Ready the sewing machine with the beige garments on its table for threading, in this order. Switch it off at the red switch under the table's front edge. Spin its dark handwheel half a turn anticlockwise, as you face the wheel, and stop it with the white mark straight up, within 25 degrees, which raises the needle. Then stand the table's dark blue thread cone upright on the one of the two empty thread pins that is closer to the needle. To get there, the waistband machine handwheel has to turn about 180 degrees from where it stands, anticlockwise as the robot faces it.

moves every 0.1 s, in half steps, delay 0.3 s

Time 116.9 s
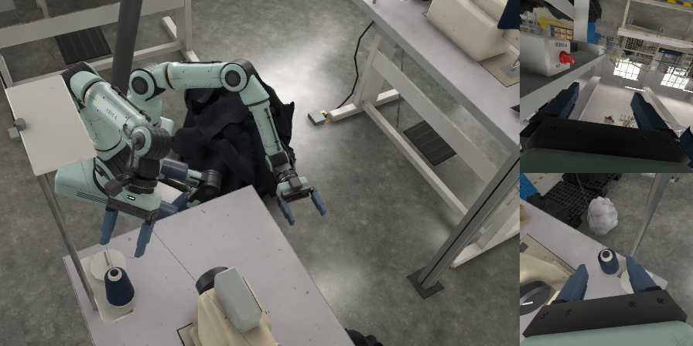C552 R444740384478571433405500532069e408714477 L561817459539500408592500539094e502765554

done
